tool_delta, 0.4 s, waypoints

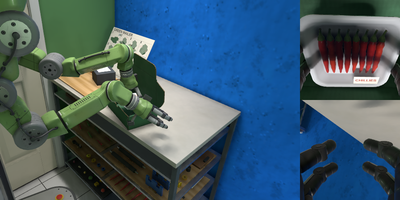R 95 541 797, 83 54 11, -28 24 93, 36, tips 19 -26 147, 18 26 147, -18 26 147, -18 -26 147. L -54 565 985, 17 98 11, -53 0 85, 117, tips 18 71 147, 18 -62 147, -18 -64 146, -18 68 146. Base. Camera 1459, 3 49 87, 100 -6 0

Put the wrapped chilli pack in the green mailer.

R500500500500500500501t500500500i500500500m500501500r500500499 L510501548501499501485t500490503i500517502m500520502r500475504 B500500500
